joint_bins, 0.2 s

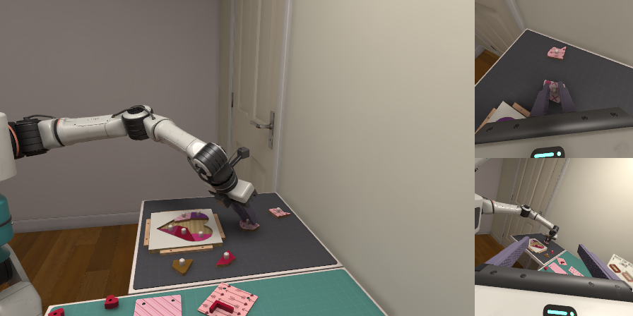R joints 43 31 17 120 -73 87 -27, 403 -157 319, 30 95 -7, 92 -27 27, 128. L joints 103 36 -116 57 -108 86 101, 627 492 27, 11 59 -80, 98 -18 1, 23. Torso joints 205. Base. Camera 974 -218 435, -46 84 -28, 87 49 3

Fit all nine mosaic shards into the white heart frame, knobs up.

128 128 128 128 128 128 128 255 128 128 128 128 128 128 128 0 128 128 128 128
